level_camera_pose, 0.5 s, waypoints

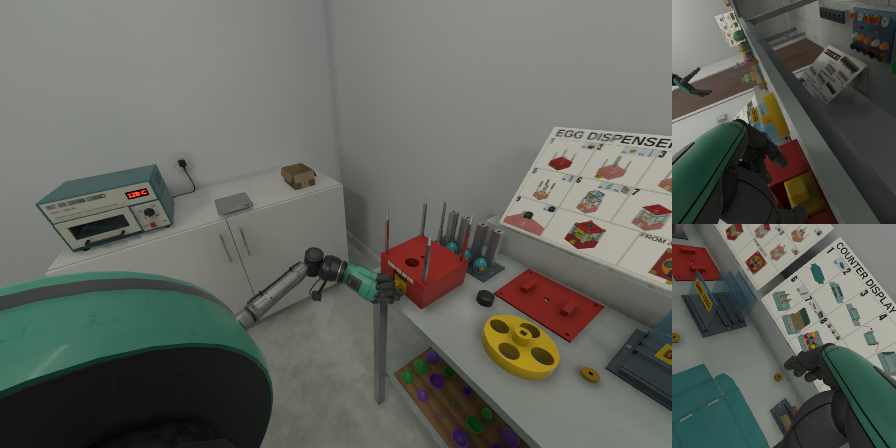R 594 237 -118, -1 100 0, 51 0 86, 96, tips 15 -12 123, 21 106 124, 4 106 125, -13 107 122, -28 104 102. L 108 489 469, 85 36 39, -42 -1 91, 28, tips 15 -17 124, 15 -77 126, 6 -43 74, -10 -41 66, -22 -39 59. Base. Head 45 26. Camera 1322, -5 51 86, 100 9 0
R648559220499600500551500586096t500500500i500500500m500500500r500500500l500500500 L527622367585536539458499591028t500500500i500500500m500500500r500500500l500500500 B500500500 E500500

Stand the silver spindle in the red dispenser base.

R648559220499600500550500587096 L520606364585536539458499591028
